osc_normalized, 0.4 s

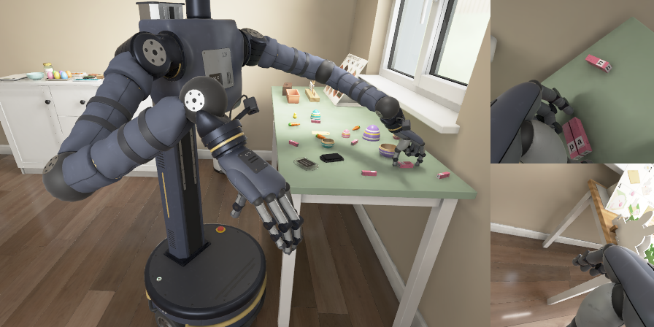R 509 -353 168, 0 0 -100, 100 0 0, 96, tips 15 -12 123, 21 106 124, 4 106 125, -13 107 122, -28 104 102. L 631 403 18, 0 0 -100, -80 -60 0, 43, tips 15 -7 125, 15 -86 125, 6 -43 74, -10 -41 66, -21 -38 59. Base. Camera 715 -689 472, -53 73 -44, 81 59 0

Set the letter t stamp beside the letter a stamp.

[0.000, 0.000, 0.000, 0.000, 0.000, 0.000, -1.00, 0.000, 0.000, 0.000, 0.000, 0.000, 0.000, 0.000, 0.000, 0.000, 0.000, 0.000, 0.000, 0.000, 0.000, 0.000, -0.067, -0.099, 0.127, 0.005, 0.005, -0.355, 0.15, 0.000, 0.006, 0.000, -0.003, -0.011, 0.000, 0.000, 0.000, 0.000, 0.000, 0.000, 0.000, 0.000, 0.000, 0.000, 0.000, 0.000, 0.000]
